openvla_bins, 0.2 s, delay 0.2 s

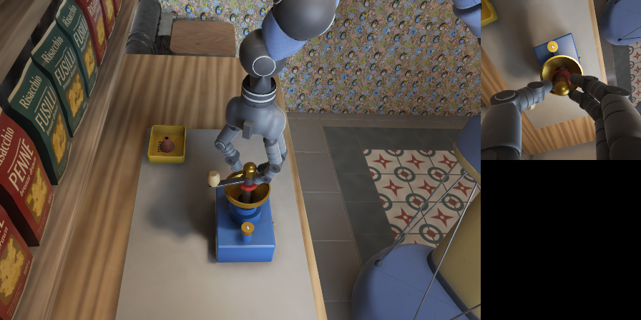R 18 15 824, -7 69 72, 94 30 -19, 29, tips 0 -27 177, 15 24 178, -15 25 178. Camera 843, 7 -69 -72

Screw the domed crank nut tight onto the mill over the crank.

129 128 128 133 74 71 48 128 128 128 128 128 128 128 128 128
